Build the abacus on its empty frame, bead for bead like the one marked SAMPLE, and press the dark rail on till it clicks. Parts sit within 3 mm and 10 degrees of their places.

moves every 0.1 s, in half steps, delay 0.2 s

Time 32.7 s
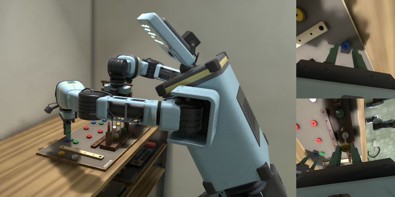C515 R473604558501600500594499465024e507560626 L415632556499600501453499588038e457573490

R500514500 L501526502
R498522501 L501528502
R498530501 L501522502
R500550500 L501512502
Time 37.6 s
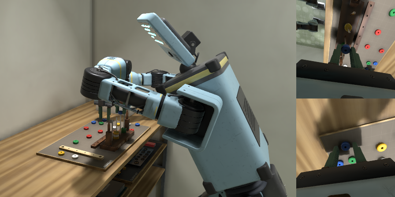C515 R449639630501600500594499466037e523579649 L476606568499600501406499535025e460554493

L498580501502500499500e493536501
L498582501
L497568500
L498542501
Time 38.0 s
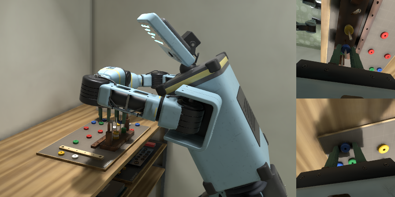C515 R449640630501600500594499466037e523580649 L475621568499600501406499535025e458562493

L498518501
hold
hold
hold
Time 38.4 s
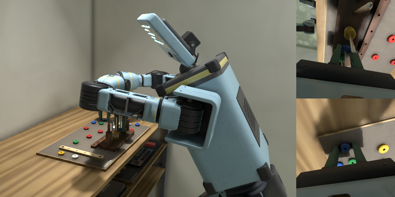C515 R449640630501600500594499466037e523580649 L475627568500600501406499535025e458565493

R498500501500500500462 L497500500500500500515
L497500500500500500513
L500500500
hold
hold
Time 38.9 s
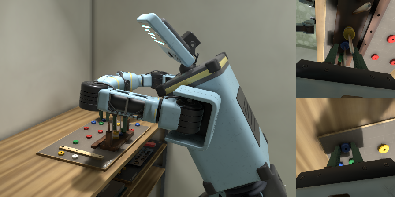C515 R449640630501600500594499466025e523580649 L475627568500600501406499535038e458565493

hold
R503490492 L500478500
R510474478 L500438500
R519460458e505476506 L496406495
